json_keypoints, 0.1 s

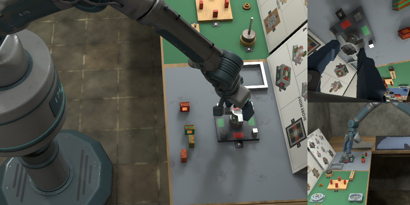R 708 -106 84, 20 22 -95, -73 68 0, 49. Base. Camera 520 -824 1184, -3 55 -83, 100 0 -4
{"arm": {"points": [683.8, -132.3, 198.8, 733.3, -129.3, 84.2, 682.8, -82.2, 84.4]}, "base": [0.0, 0.0, 0.000]}

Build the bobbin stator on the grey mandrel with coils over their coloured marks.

{"arm": {"points": [682.1, -132.8, 194.8, 728.6, -126.2, 80.5, 684.6, -86.5, 80.2]}, "base": [0.2, 0.0, 0.000]}
